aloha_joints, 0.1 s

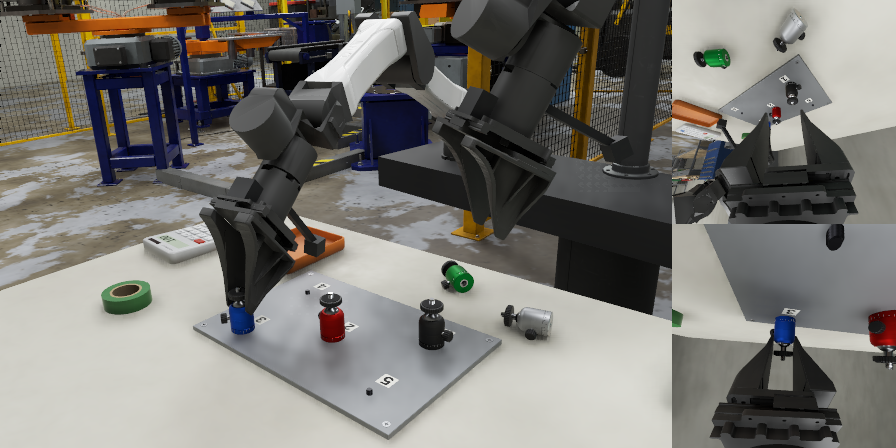R joints 19 66 47 17 92 2, 692 -82 40, 73 23 -64, -29 96 1, 27. L joints 24 25 86 39 90 0, 483 108 133, 45 -21 -87, 41 91 -1, 44. Camera 973 473 354, -57 -75 -34, -78 62 -5
[0.423, 0.441, 1.497, 0.688, 1.566, 0.006, 0.58, 0.336, 1.144, 0.824, 0.297, 1.597, 0.039, 0.36]

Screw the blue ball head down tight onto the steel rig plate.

[0.423, 0.441, 1.497, 0.688, 1.566, 0.006, 0.58, 0.404, 1.229, 0.646, 0.438, 1.921, 0.302, 0.62]
